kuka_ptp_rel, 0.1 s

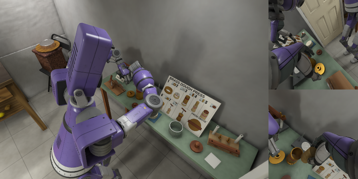R joints 97 -5 -81 75 46 -80 63, 520 182 1063, 0 -1 -100, 96 28 -1, 37, tips 15 20 124, 24 72 125, 6 72 125, -10 42 59. L joints 90 73 -80 91 121 -72 -75, 426 323 1018, 0 0 -100, -9 100 0, 75, tips 15 -2 124, 24 -92 125, 7 -91 125, -10 -40 66. Torso joints 500. Base. Camera -5 -516 1854, 38 60 -71, 84 -54 -1

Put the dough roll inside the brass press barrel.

R: PTP_REL {A1 0.95, A2 -0.69, A3 -2.22, A4 -1.05, A5 1.75, A6 2.45, A7 -0.22}
R: GRIP(22.6)
L: PTP_REL {A1 -0.02, A2 -0.06, A3 -0.03, A4 0.02, A5 -0.05, A6 0.04, A7 0.08}
L: GRIP(74.9)
